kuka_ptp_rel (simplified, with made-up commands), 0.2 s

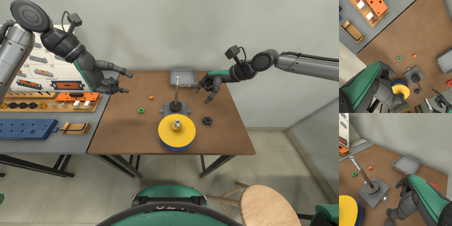R joints 106 64 -108 109 101 -42 35, 497 -137 917, -29 44 -85, 94 28 -17, 43, tips 15 7 124, 15 86 125, 6 44 74, -10 40 66, -21 39 60. L joints 54 52 -27 112 93 -102 140, 456 145 1012, 1 -91 -42, 1 -42 91, 35, tips 15 -12 125, 15 -81 126, 6 -44 74, -10 -40 66, -22 -39 60. Torso joints 226. Base. Head 0 45. Camera 143 0 1268, 60 0 -80, 0 -100 0

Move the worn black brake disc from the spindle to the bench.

R: PTP_REL {A1 -0.88, A2 -3.06, A3 0.23, A4 0.34, A5 -5.94, A6 3.49, A7 -2.52}
R: GRIP(42.5)
L: PTP_REL {A1 -0.07, A2 0.03, A3 0.07, A4 -0.03, A5 0.02, A6 0.01, A7 -0.08}
